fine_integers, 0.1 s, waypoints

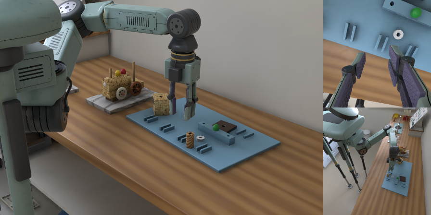R 595 -84 103, 0 1 -100, 33 -94 -1, 40. Base. Camera -169 -967 632, 56 72 -41, 79 -62 1
59507,-8447,10339,-30892,-5243,-46,4038,0,0,0

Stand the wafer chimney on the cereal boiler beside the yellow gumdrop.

58919,-12874,8033,-30910,-5428,-36,4038,7,-22,1
